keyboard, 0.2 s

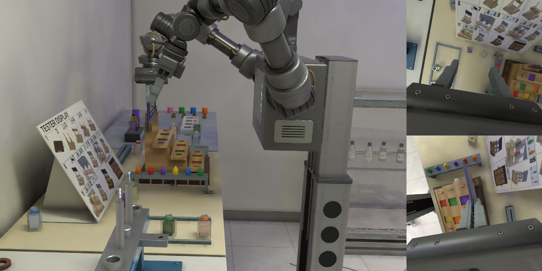R -175 269 1551, -1 94 -35, -100 0 2, 3. L -132 196 1240, -42 91 0, 1 0 100, 62. Base. Camera 529, 1 24 97, 100 -2 0

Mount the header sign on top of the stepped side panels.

R> r1 z25 L> a13 f1 s3 q1
